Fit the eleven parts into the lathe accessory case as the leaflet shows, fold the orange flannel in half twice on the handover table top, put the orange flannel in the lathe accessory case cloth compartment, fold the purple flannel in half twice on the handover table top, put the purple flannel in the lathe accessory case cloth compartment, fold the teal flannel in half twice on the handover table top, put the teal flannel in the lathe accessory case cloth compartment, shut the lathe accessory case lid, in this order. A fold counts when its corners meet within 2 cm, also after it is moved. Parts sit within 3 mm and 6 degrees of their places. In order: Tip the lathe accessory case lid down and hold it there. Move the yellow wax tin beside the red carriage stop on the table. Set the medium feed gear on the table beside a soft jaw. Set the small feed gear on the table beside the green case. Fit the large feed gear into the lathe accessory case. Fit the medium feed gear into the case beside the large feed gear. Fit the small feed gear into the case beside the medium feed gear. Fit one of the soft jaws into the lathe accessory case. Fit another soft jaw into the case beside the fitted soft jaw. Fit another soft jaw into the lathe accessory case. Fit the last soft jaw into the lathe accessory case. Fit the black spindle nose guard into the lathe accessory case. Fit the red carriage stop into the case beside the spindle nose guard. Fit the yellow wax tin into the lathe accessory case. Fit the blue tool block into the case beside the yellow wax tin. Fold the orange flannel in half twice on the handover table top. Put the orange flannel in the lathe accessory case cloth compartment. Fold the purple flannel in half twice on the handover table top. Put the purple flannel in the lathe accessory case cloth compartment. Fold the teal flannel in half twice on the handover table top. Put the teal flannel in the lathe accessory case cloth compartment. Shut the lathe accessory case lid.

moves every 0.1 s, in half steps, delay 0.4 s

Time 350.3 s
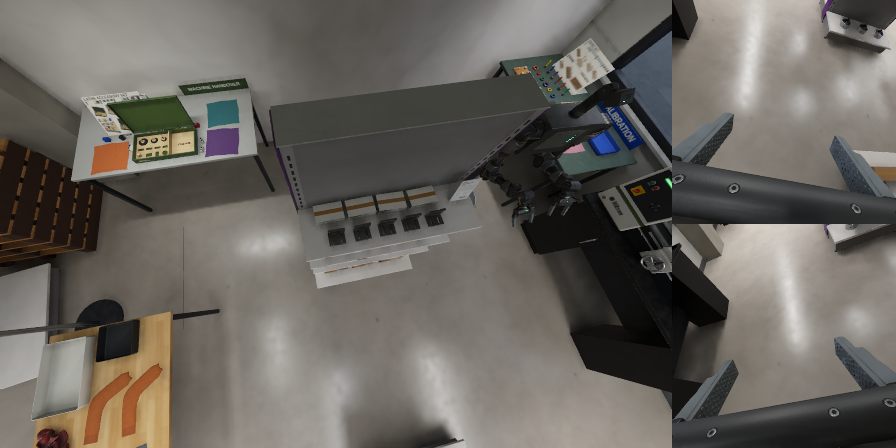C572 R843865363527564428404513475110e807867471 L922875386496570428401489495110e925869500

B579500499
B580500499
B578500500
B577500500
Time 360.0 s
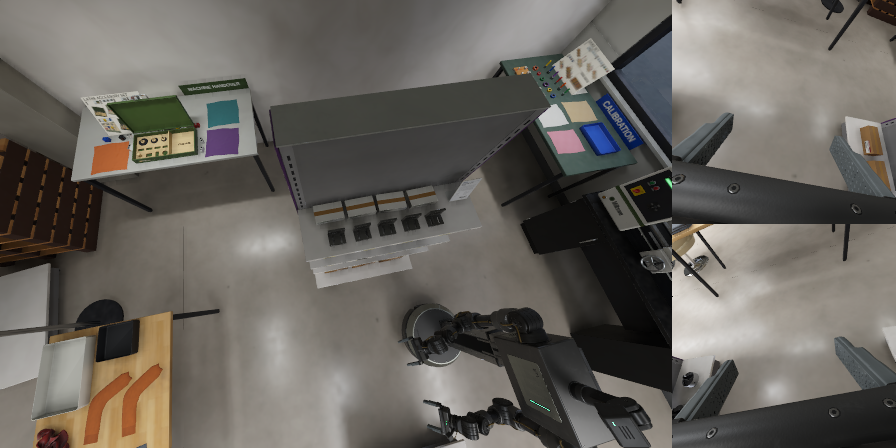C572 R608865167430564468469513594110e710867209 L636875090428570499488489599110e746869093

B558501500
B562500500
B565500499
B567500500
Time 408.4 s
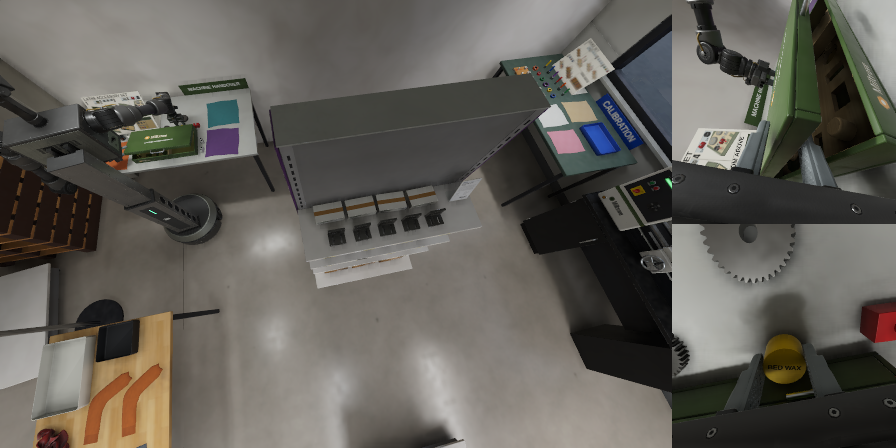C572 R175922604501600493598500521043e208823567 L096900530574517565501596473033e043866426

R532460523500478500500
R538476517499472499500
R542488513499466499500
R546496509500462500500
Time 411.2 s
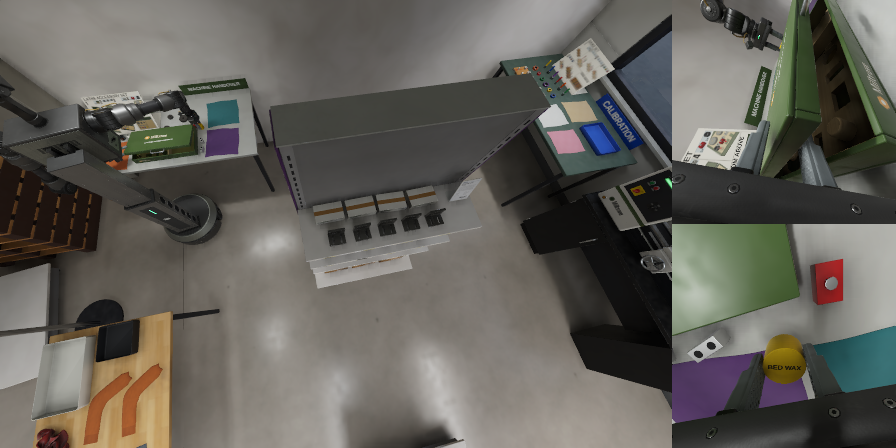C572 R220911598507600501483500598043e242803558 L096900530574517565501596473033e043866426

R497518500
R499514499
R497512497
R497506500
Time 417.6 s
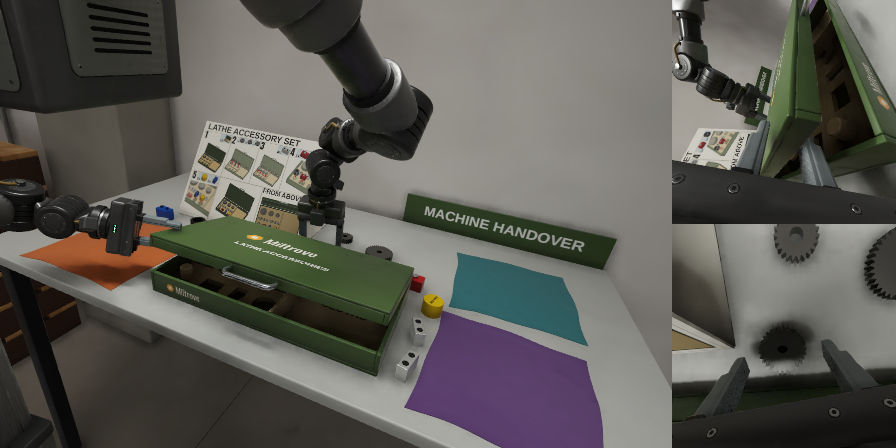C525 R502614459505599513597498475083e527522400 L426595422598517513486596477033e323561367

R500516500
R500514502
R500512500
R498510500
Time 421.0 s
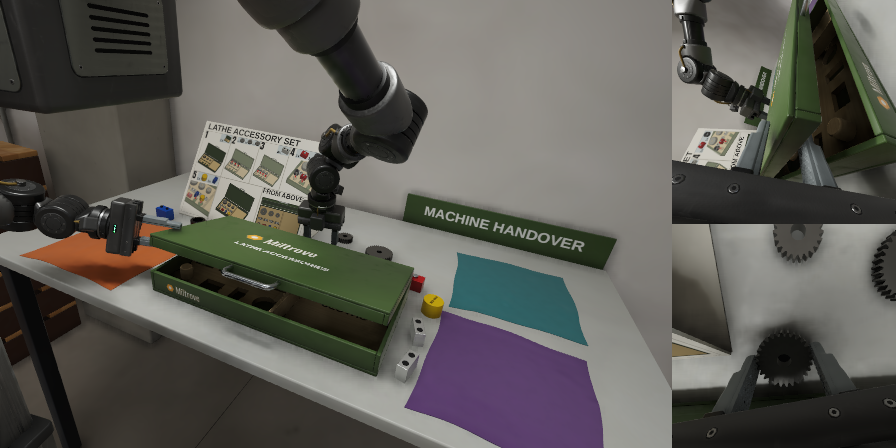C525 R502616459505599513597498475059e526523401 L426595422598517513486596477033e323561367

R560460444e564458454
R568474432e566466438
R572484422e563474424
R575486419e561474418
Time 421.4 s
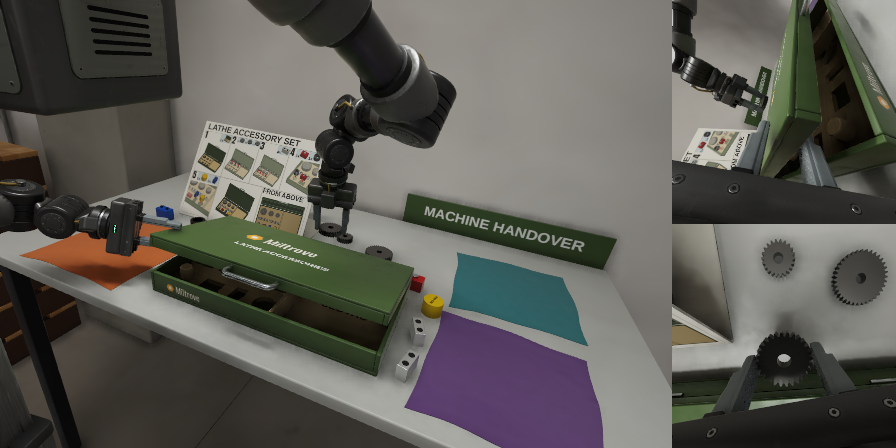C525 R508600457505599513597498475059e536515398 L426595422598517513486596477033e323561367

R572486420
R572486422
R574488421
R574486421
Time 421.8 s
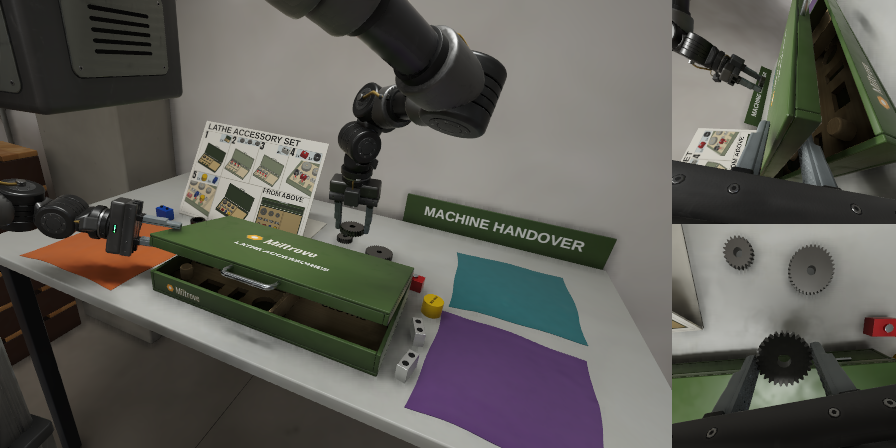C525 R522594444505599513597498475059e549508386 L426595423598517513486596477033e323561367

R572486420
R572486420
R568488422
R562490420
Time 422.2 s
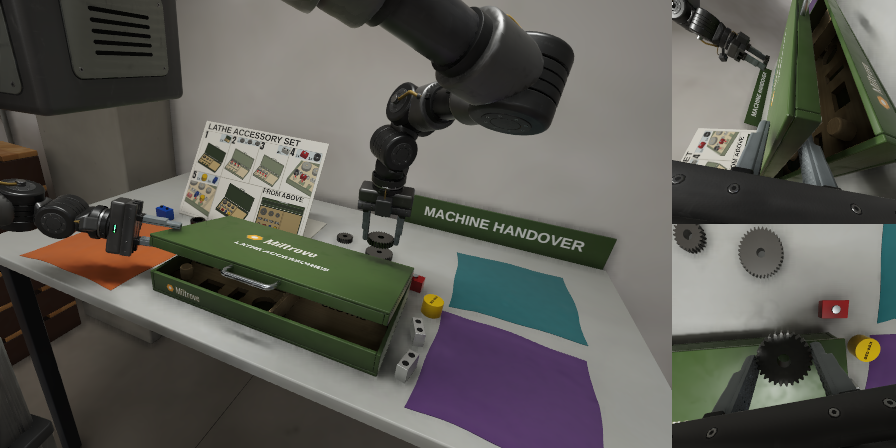C525 R537591428505599513597498475059e559502368 L426595423598517513486596477033e323561367

R546496418
R528502414
R503510410
R485514406
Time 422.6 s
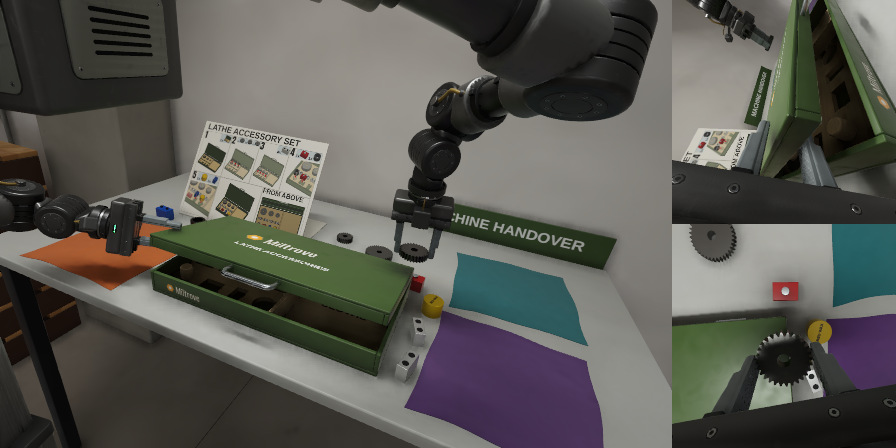C525 R552589412505599513597498475059e566494350 L426595423598517513486596477033e323561367

R471518407
R461522403
R457524404
R457526404
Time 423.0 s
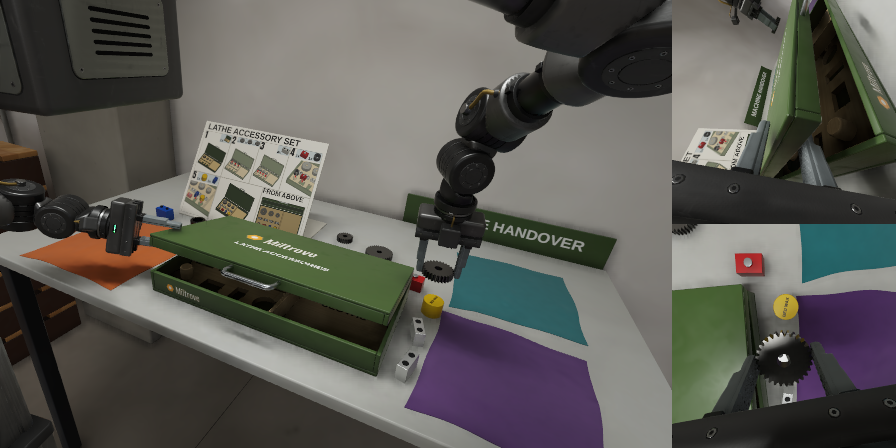C525 R558589394505599513597498475059e568485336 L426595423598517513486596477033e323561367

R457526404
R457526404
R458524408
R459524420
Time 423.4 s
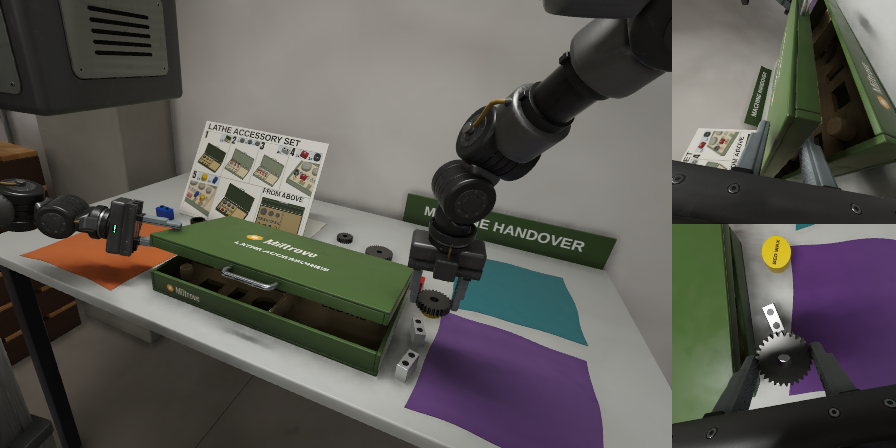C525 R551594375505599513597498475059e567479327 L426595423598517513486596477033e323561367

R460528443
R460530468
R462532495
R464532512
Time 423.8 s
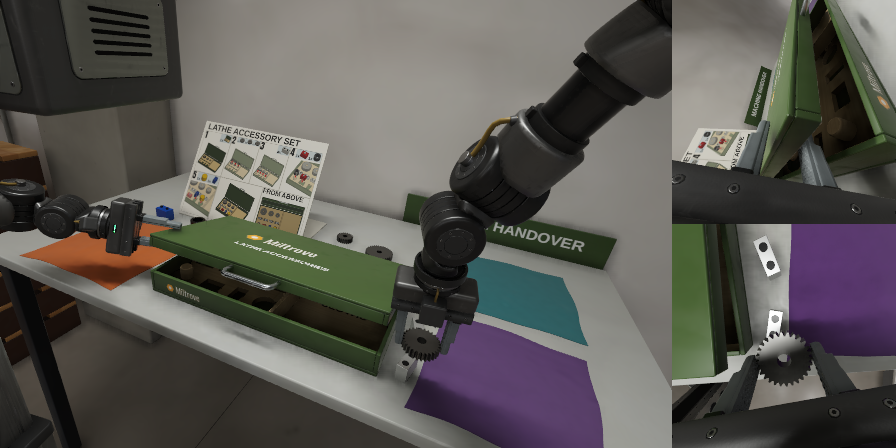C525 R543599356506599513597498475059e567477323 L426595423598517513486596477033e323561367

R464534520
R467534519
R470532515
R476528513
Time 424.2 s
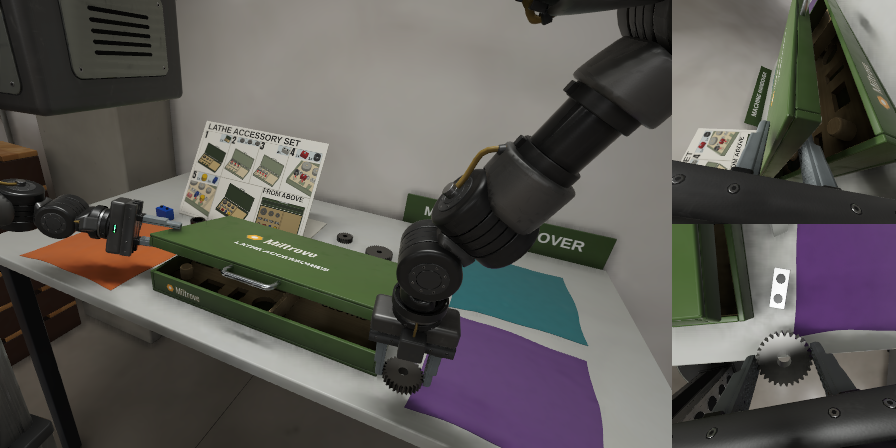C525 R535606348505599513597498475059e566484323 L426595422598517513486596477033e323561367

R484526508
R493524503
R498522500
R500518498
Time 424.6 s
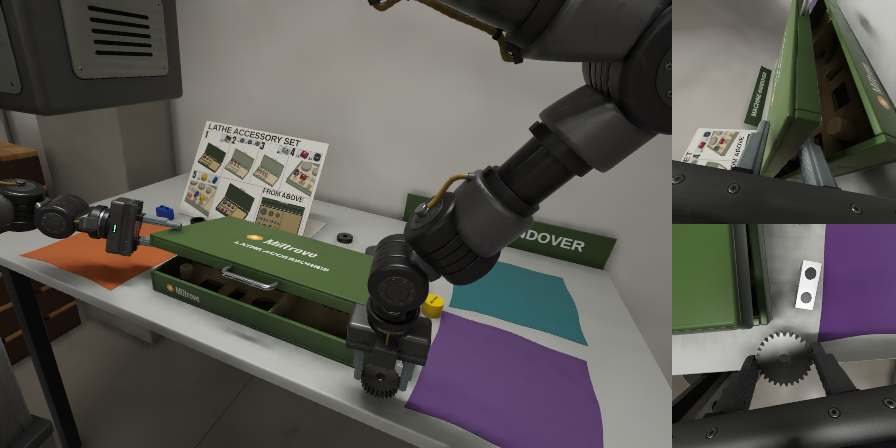C525 R528613352505599513597498475059e564494326 L426595422598517513486596477033e323561367

R500514500
R500508500e498508510
R500504500
hold
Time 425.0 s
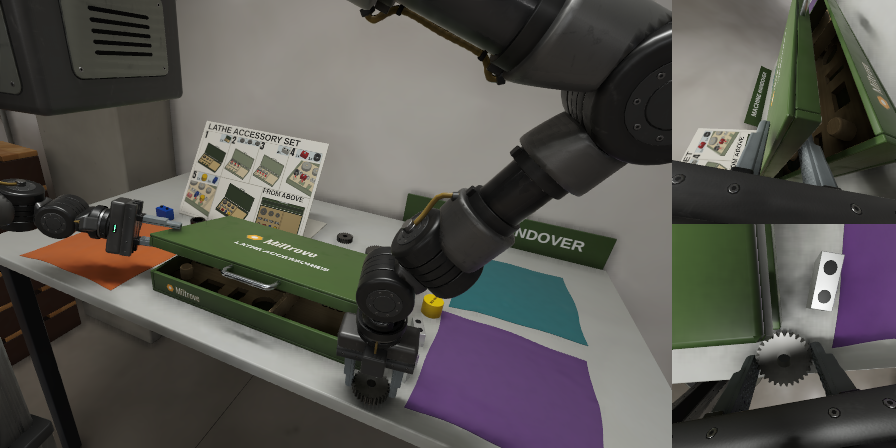C525 R526618353505599513597498475059e563500327 L426595422598517513486596477033e323561367

hold
R500500500500500500519
hold
hold
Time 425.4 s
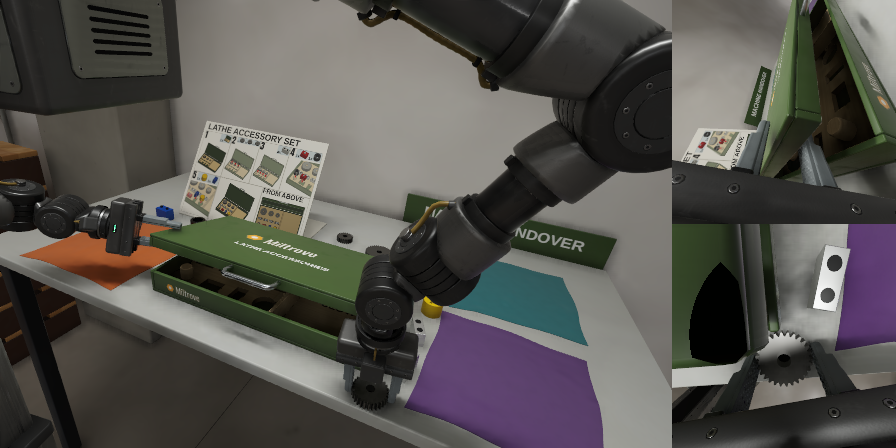C525 R526621353505599513597498475059e562501328 L426595422598517513486596477033e323561367

hold
hold
hold
R498488500
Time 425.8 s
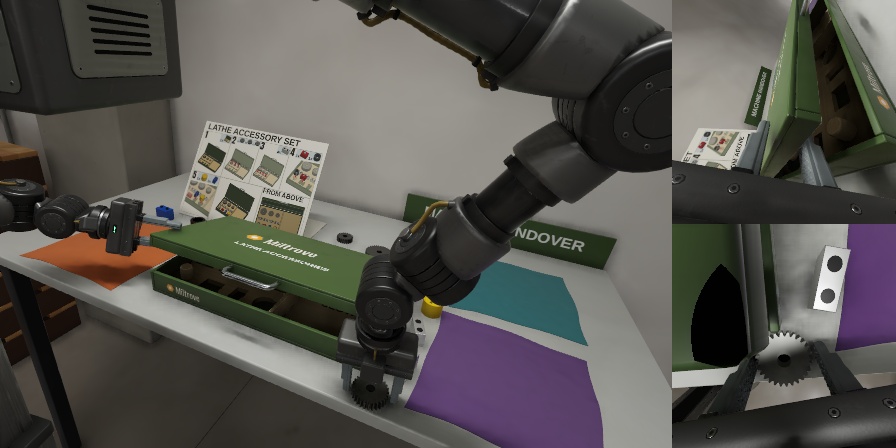C525 R526621353505599513597498475073e562501328 L426595422598517513486596477033e323561367

R500476498
R505468497
R512468495
R530460487
R548452479
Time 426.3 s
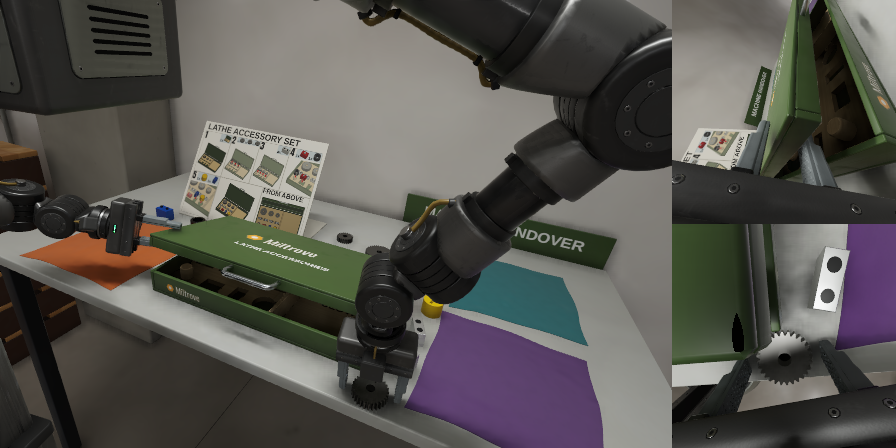C525 R526619353505599513597498475078e563501328 L426595422598517513486596477033e323561367

R560448473
R561448475
R558452491
R555458511500502500500
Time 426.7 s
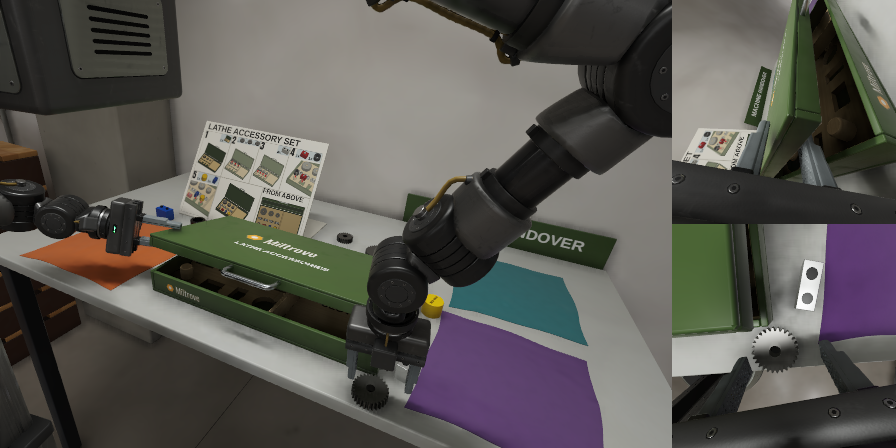C525 R530612351505599513597498475078e564494326 L426595422598517513486596477033e323561367

R551466543502502500500
R547472571504504499500
R542476590504504499500
R543478596504504499500
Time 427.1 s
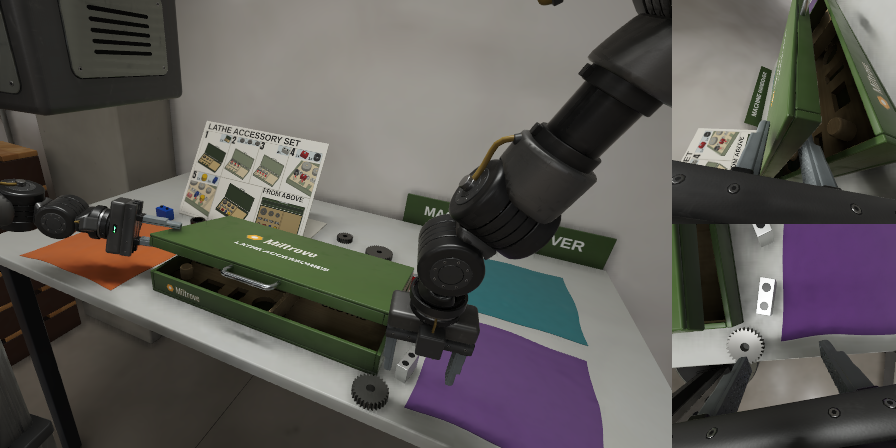C525 R542601348505599513597498475078e566478322 L426595422598517513486596477033e323561367

R542478600
R542480600502504500500
R540480600504504501500
R538480599504504499500
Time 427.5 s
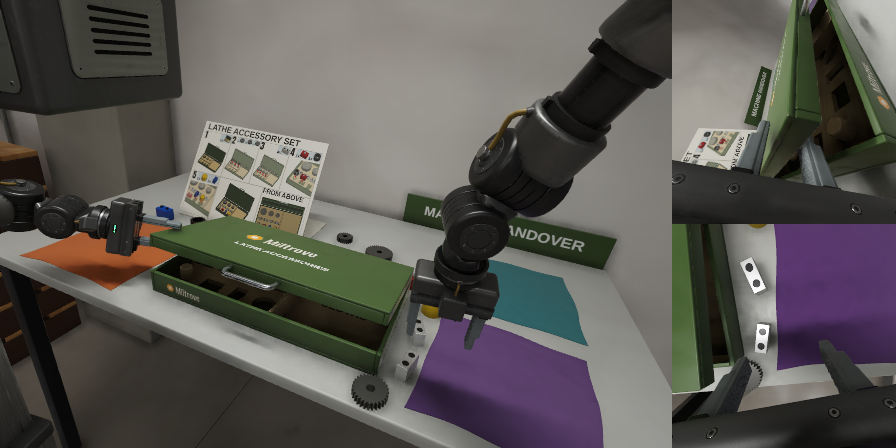C525 R552596362506599516596498473078e567473322 L426595422598517513486596477033e323561367

R530484598504504499500
R522488600504504499500
R505496600504502499500
R491502601505502497500e495546565
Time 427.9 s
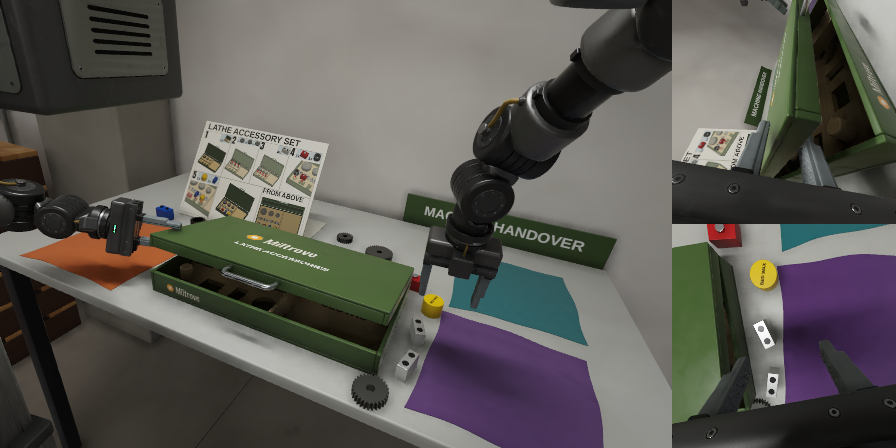C525 R560592383506598518595500470078e567478327 L426595422598517513486596477033e323561367

R475508599505502497500
R464512600507504497500
R455516596507504497500
R452518598507502497497
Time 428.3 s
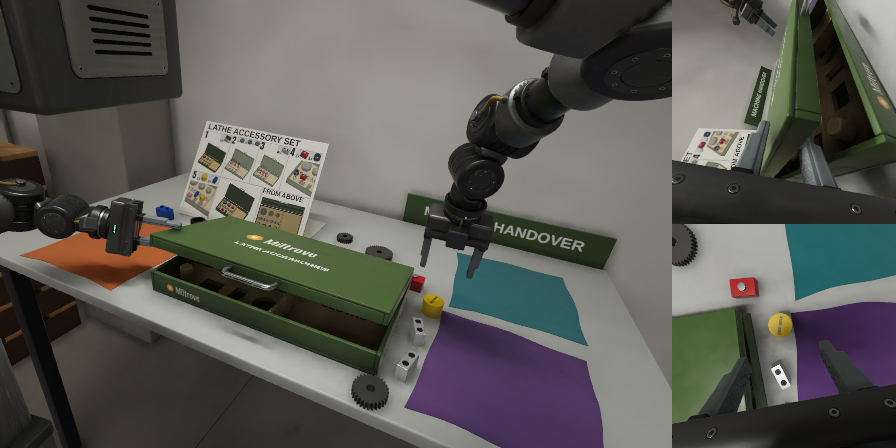C525 R564590401507598520595500468078e567487336 L426595422598517513486596477033e323561367

R454516598507502497497
R454518598507502497500
R454518600507504497500
R454518598507502497500
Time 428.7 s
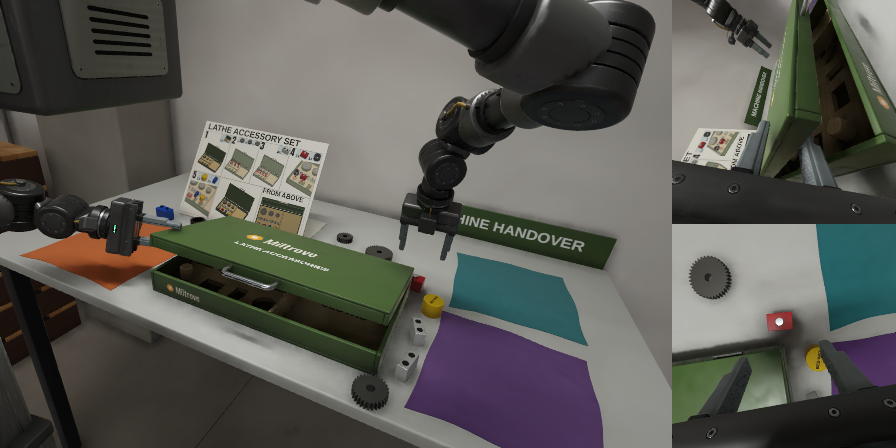C525 R556592424509597525594500466078e565497351 L426595422598517513486596477033e323561367

R454516598507502496500e455528584
R455516596507502496500
R454516598507504497500
R455518594505504497500
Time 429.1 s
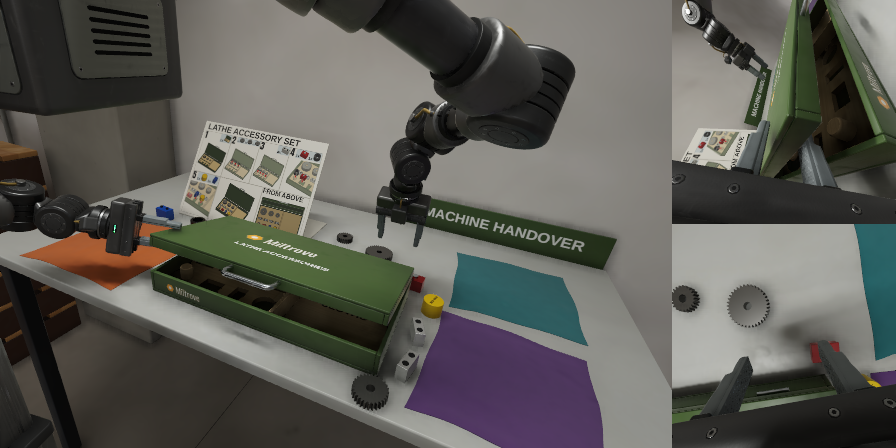C525 R546596444511595529593500464075e558507367 L426595422598517513486596477033e323561367

R457518584505502497500
R461518571505502497500
R465522551
R471522536502500500500
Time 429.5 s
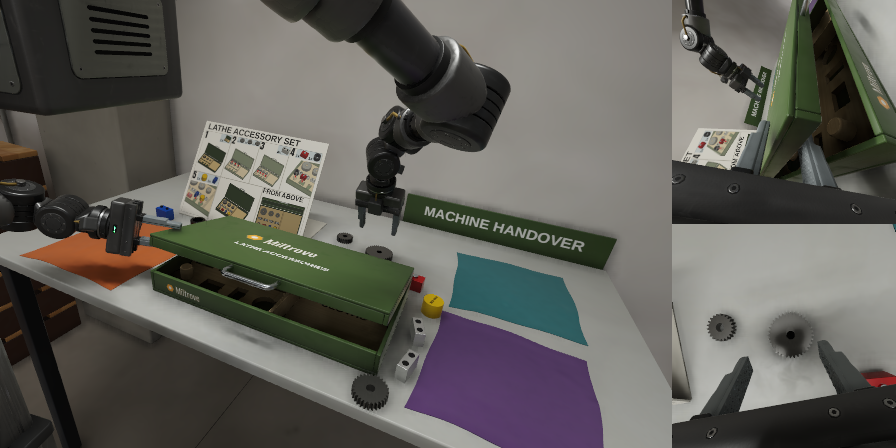C525 R537600464513594532593500462075e548512384 L426595422598517513486596477033e323561366

R474524525
R474524523
R472526522
R474526523
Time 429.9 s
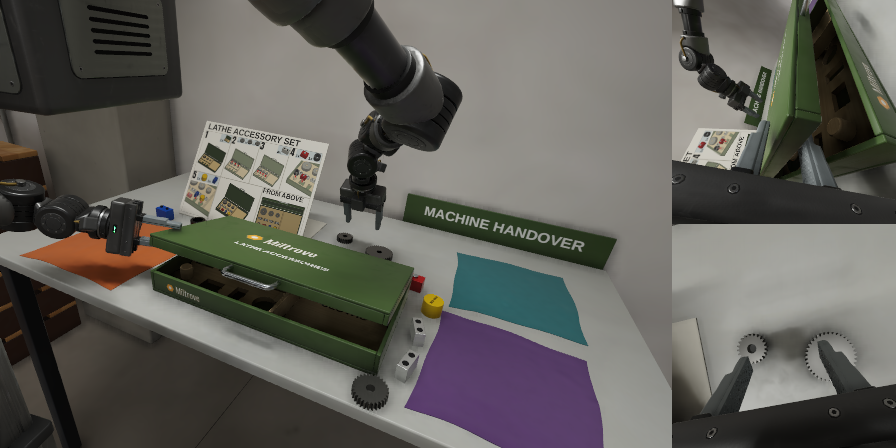C525 R529604478515593534592499461075e536516396 L426595422598517513486596477033e323561366

R474526523
R475522521
R483514512
hold
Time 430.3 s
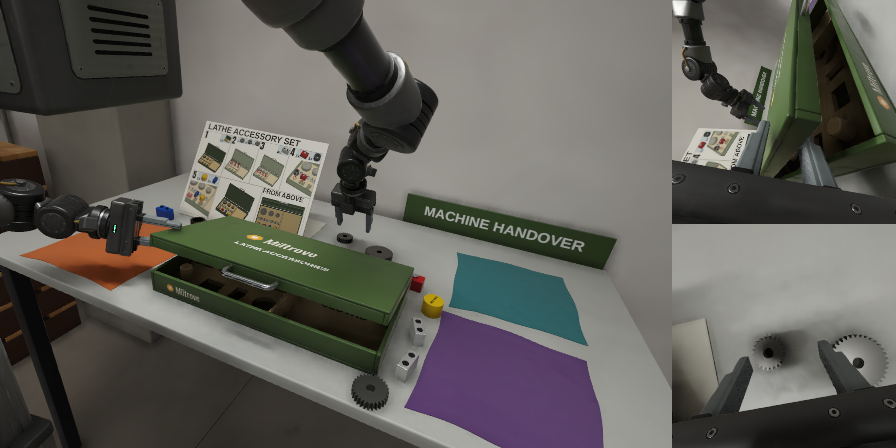C525 R524610482514593534592500462075e528519402 L426595422598517513486596477033e323561367

hold
R500500500
hold
hold
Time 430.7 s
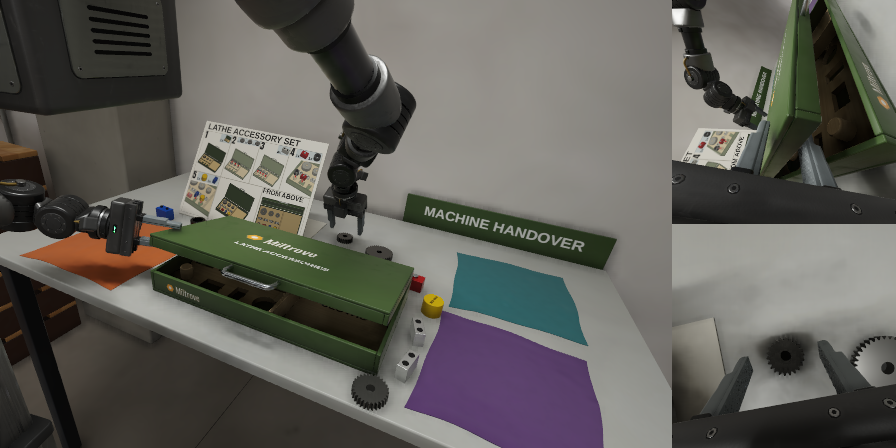C525 R520613486514593534592500462075e521521406 L426595422598517513486596477033e323561366

R500506500
R500514500
R498520500
R498518501
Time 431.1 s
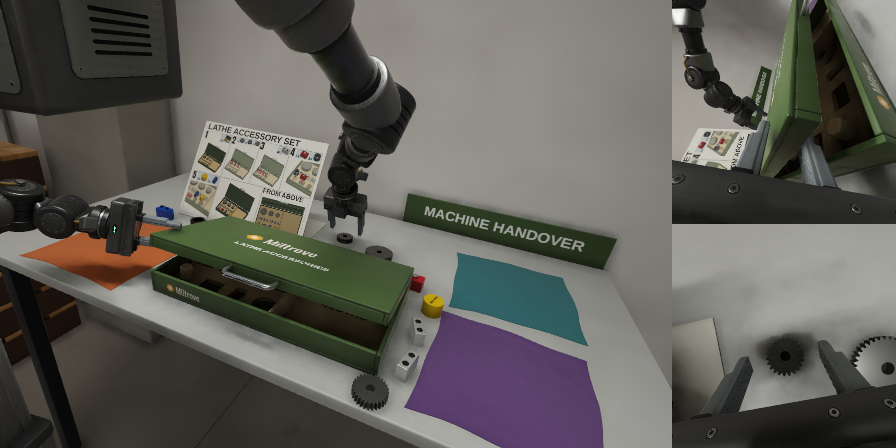C525 R520614486514593535592500462075e521521406 L426595422598517513486596477033e323561367

R500518502
R500518502
R498516500
R500512498
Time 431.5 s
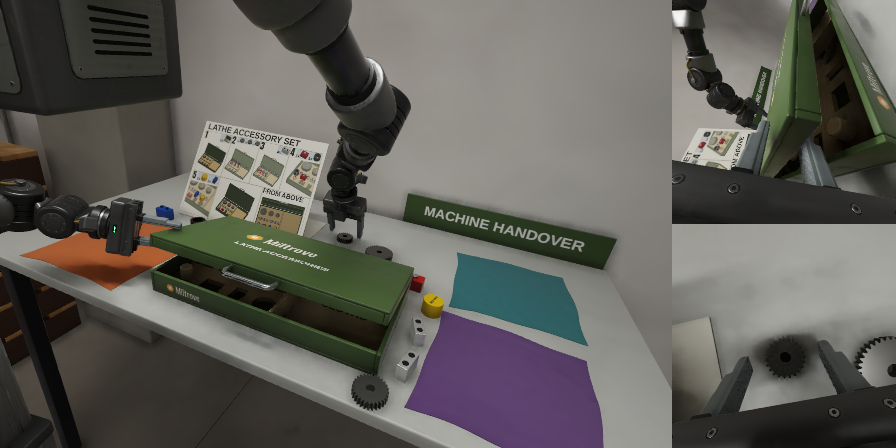C525 R520616486514593535592500462075e519522407 L426595422598517513486596477033e323561367

R500508498
hold
R500500500
hold
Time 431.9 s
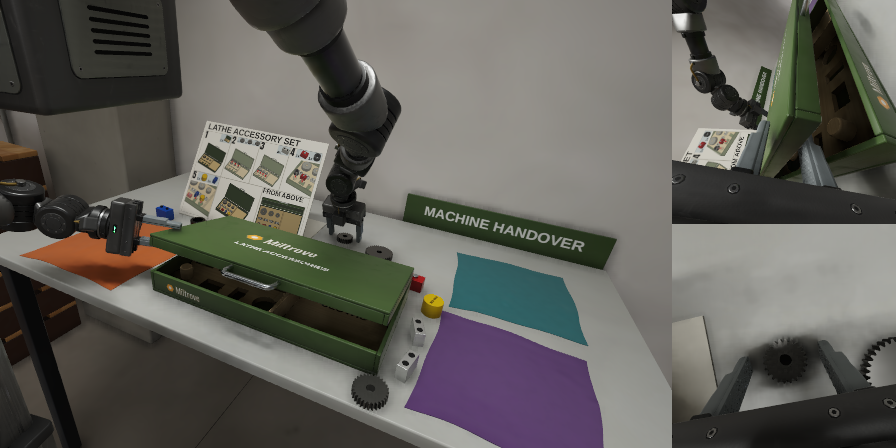C525 R519620486514593534592500462075e515524408 L426595422598517513486596477033e323561366

R500498500500500500493
hold
hold
R500500500500500500493
hold
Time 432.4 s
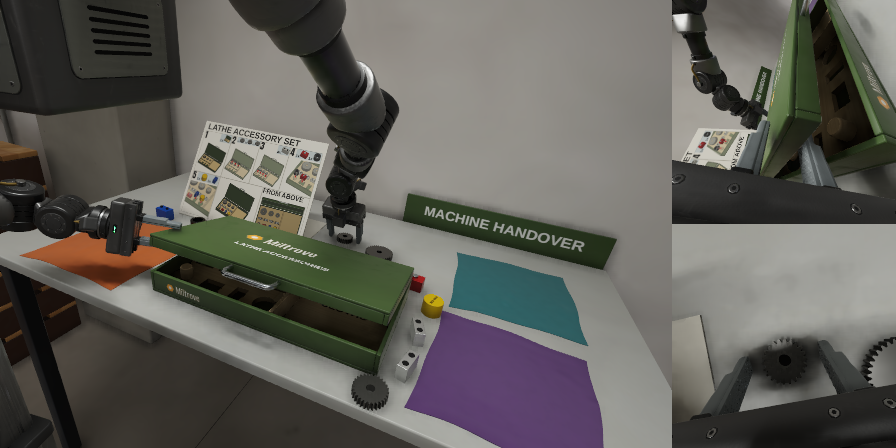C525 R519621486514593534592500462075e515524408 L426595422598517513486596477033e323561367

R500500500500500500493
hold
R500500500500500500493
hold
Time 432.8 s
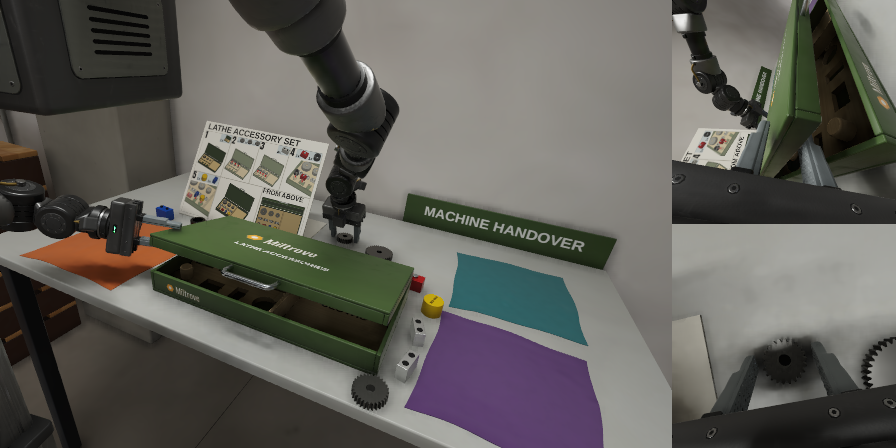C525 R519621486514593534592500462061e515524408 L426595422598517513486596477033e323561367

R500500500500500500493
hold
hold
hold
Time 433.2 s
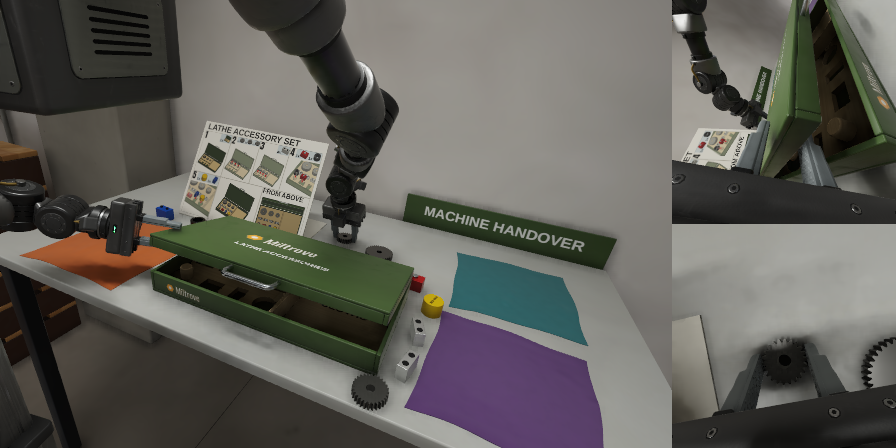C525 R520621486514593534592500462047e514524408 L426595422598517513486596477033e323561367

hold
R500486500
R500470498e531484491
R511456486e553480477
R523450471e568478465
R537444457e579478451
R545442447e583474446
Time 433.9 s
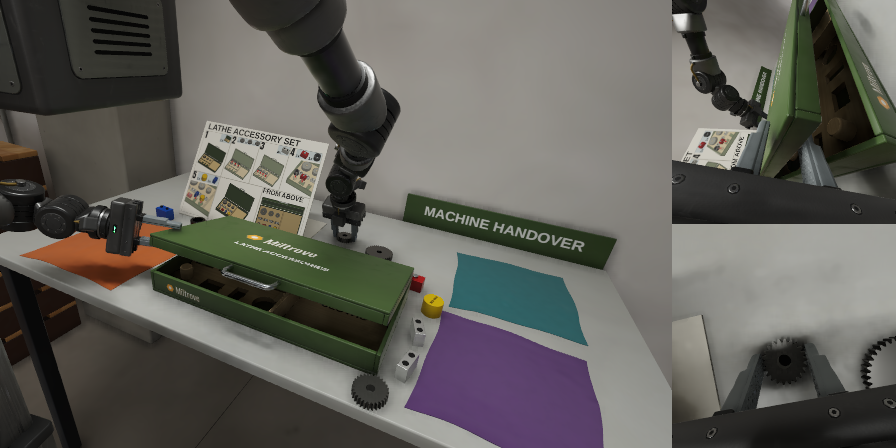C525 R519619486514593534592500462047e515524408 L426595422598517513486596477033e323561366

R550448438500500500500e581474437
R547456431e573476433
R547466421e569478426
R545474414e564478421
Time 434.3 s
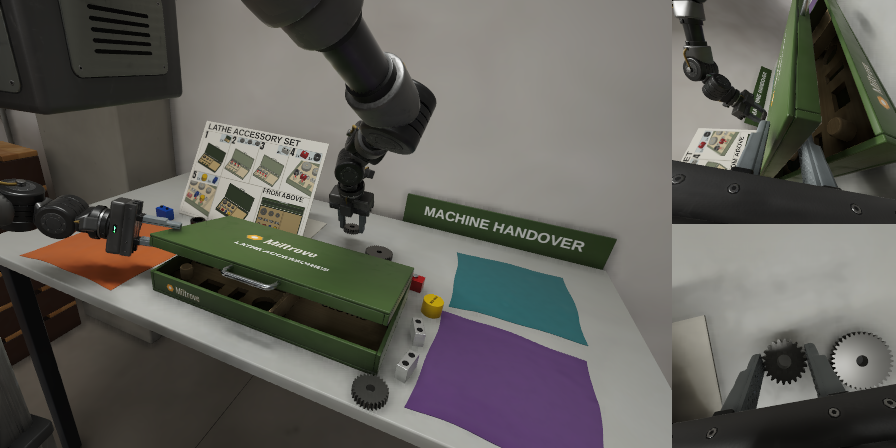C525 R525609480514593535592500462047e528520402 L426595422598517513486596477033e323561367

R546478408e561476416
R547480406e555474416
R547480406e551468413
R547482406
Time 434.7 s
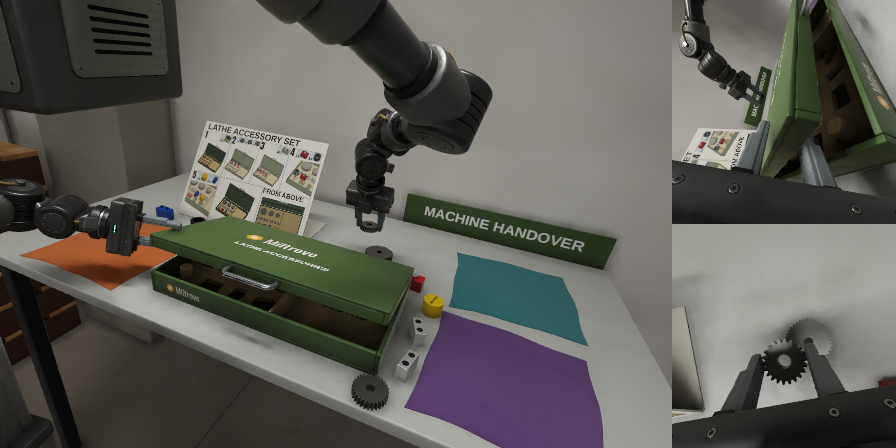C525 R535600465515593535592500462047e544515388 L426595422598517513486596477033e323561367

R546482408
R547480406
R547480406
R545480406
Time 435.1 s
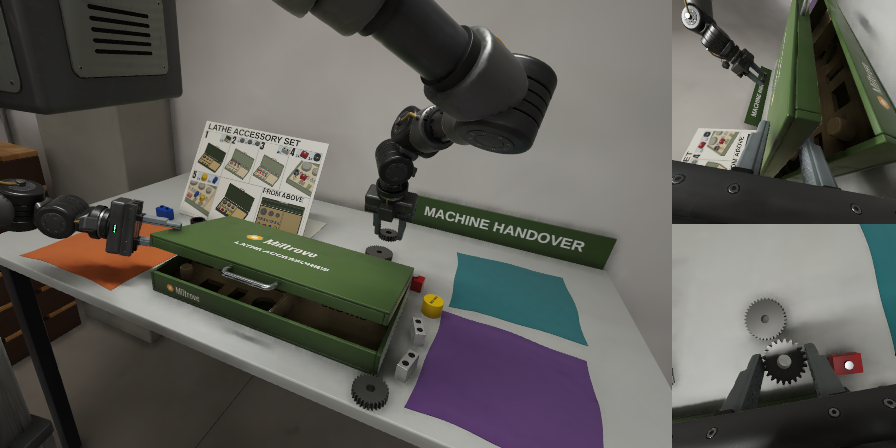C525 R544596446515593535592500462047e555509370 L426595422598517513486596477033e323561367

R545480406
R541482407
R532488407
R520496406
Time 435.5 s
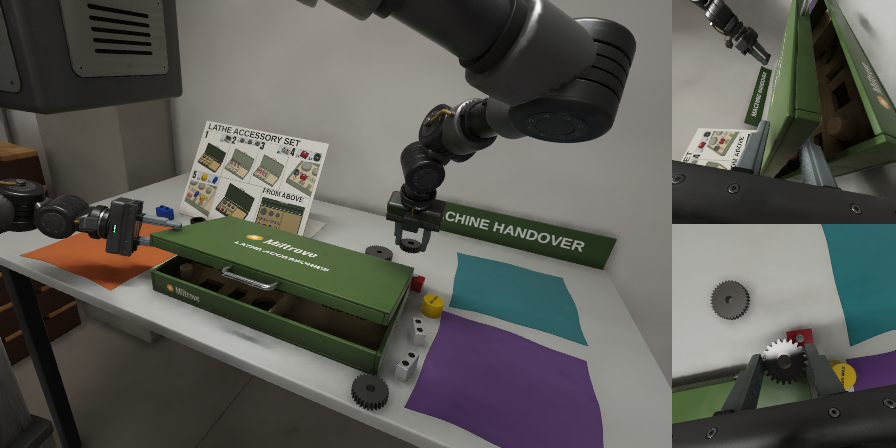C525 R554592427515593535592500462047e563501353 L426595422598517513486596477033e323561367

R504504406
R492512406
R477520408
R467526406
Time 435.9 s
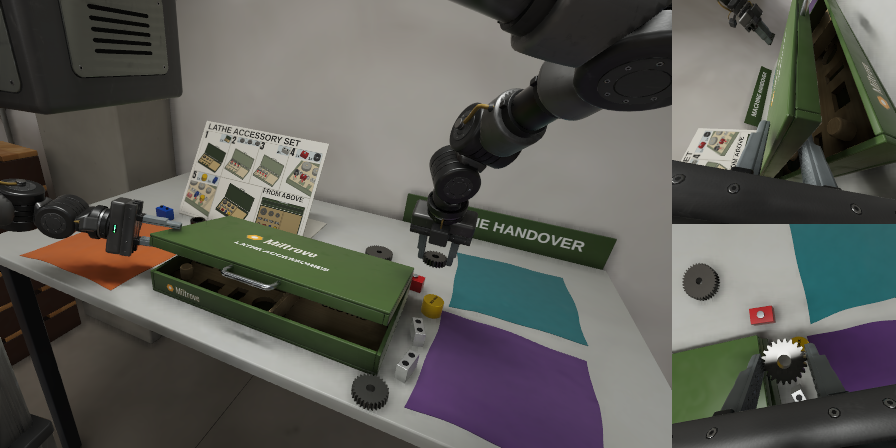C525 R561589408515593535592500462047e567489337 L426595422598517513486596477033e323561367

R460528406
R461528404
R461528404
R460528406
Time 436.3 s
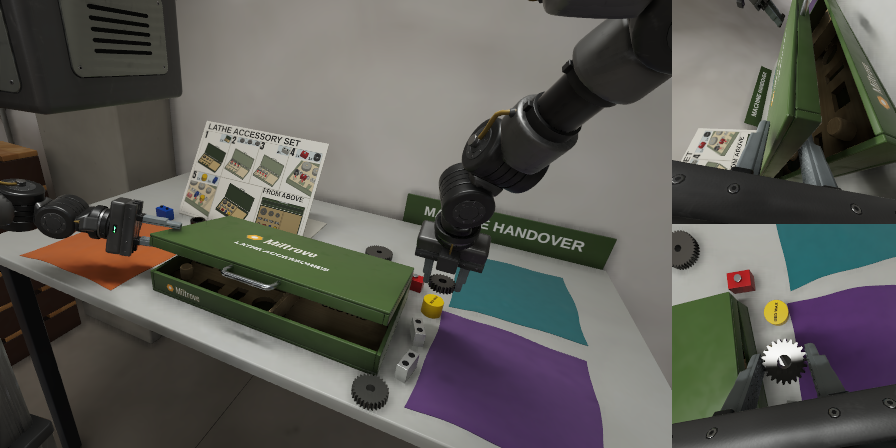C525 R559592389514593535592500462047e567480327 L426595422598517513486596477033e323561367

R460528406
R460528408
R459528414
R456526424
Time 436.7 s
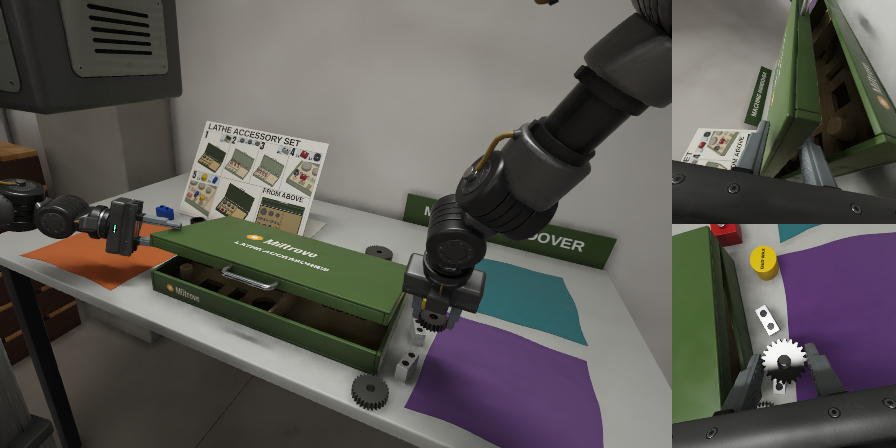C525 R551598370514593534592500462047e567479323 L426595422598517513486596477033e323561367

R448524451
R443520480e488554499
R434516511
R430512529
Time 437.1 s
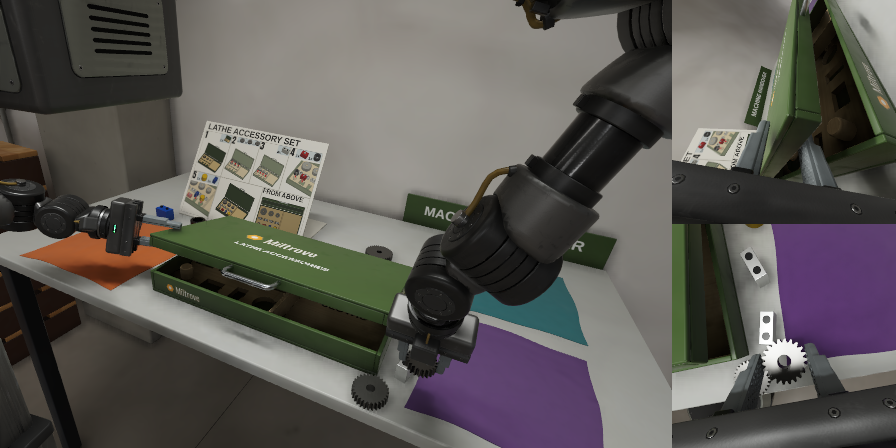C525 R543604352514593534592500462047e565484320 L426595422598517513486596477033e323561367

R428512536
R427512538
R428512536
R428512536
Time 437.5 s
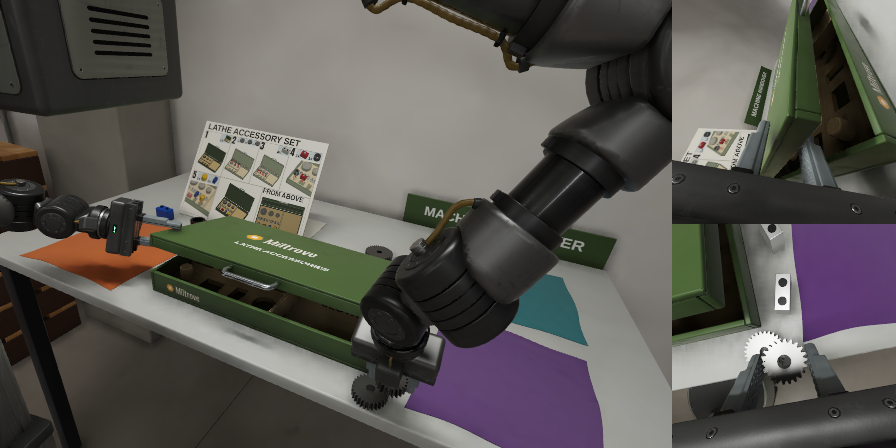C525 R530608349515593535592500462047e563494320 L426595422598517513486596477033e323561367

R430512535
R435514532
R456516522e471550512
R476520513
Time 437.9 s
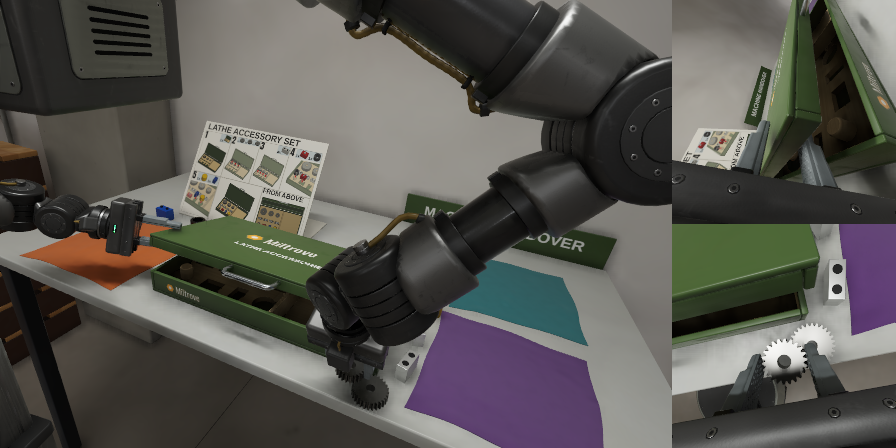C525 R516611356515593534592500462047e558507320 L426595422598517513486596477033e323561367

R494522509
R499522506
R501520502
R502518500
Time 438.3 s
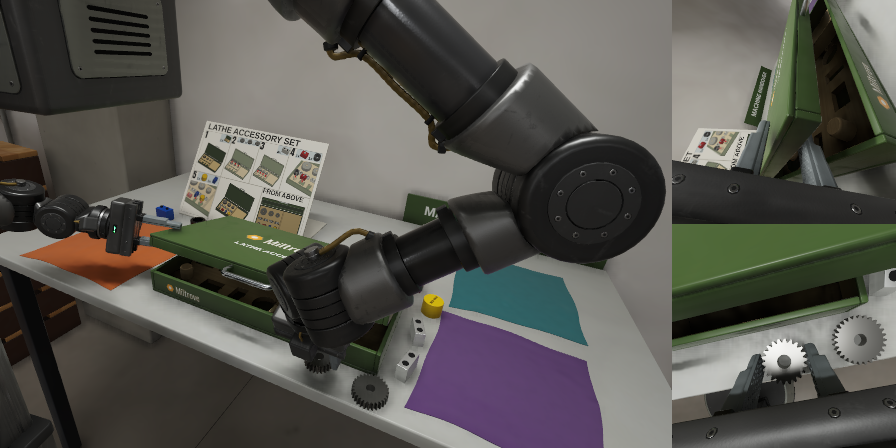C525 R504614362515593534592500462047e551521322 L426595422598517513486596477033e323561367

R502514500
R500510500
hold
hold
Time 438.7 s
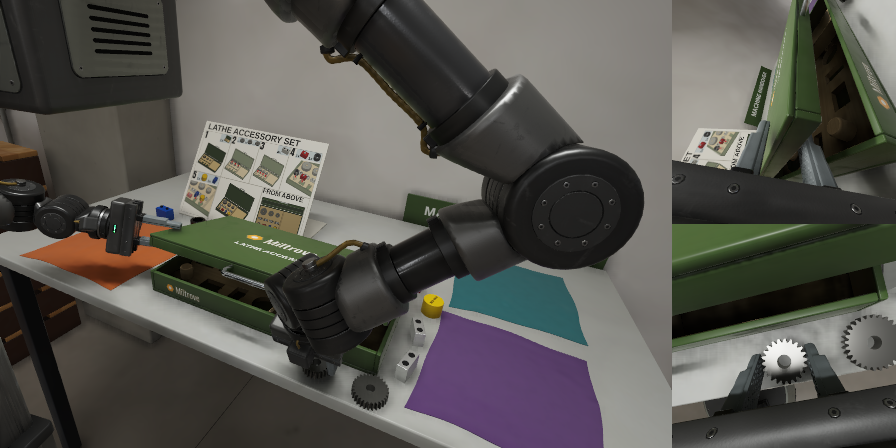C525 R504619363515593535592500462047e550523324 L426595422598517513486596477033e323561367

hold
R500500500500500500521
hold
hold
hold
